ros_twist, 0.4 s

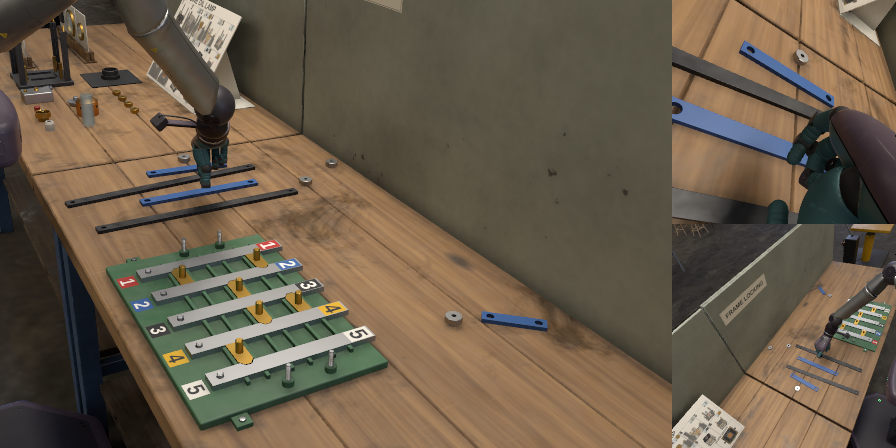R 498 -16 55, 0 1 -100, 27 96 1, 20, tips 17 23 106, 17 72 108, 6 43 74, -10 40 66, -21 39 60. Base. Camera -24 -1387 702, 47 76 -45, 86 -51 5

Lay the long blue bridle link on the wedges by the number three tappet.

twist: {linear: {x: 0.031, y: 0.102, z: -0.025}, angular: {x: -0.01, y: 0.00, z: 0.42}}
gripper: {position: 0.020}
thumb: {thumb_x: 0.000, thumb_y: 0.000, thumb_z: 0.000}
index: {index_x: 0.000, index_y: 0.000, index_z: 0.000}
middle: {middle_x: 0.000, middle_y: 0.000, middle_z: 0.000}
ring: {ring_x: 0.000, ring_y: 0.000, ring_z: 0.000}
little: {little_x: 0.000, little_y: 0.000, little_z: 0.000}
cmd_vel: {linear: {x: 0.000, y: 0.000}, angular: {z: 0.000}}
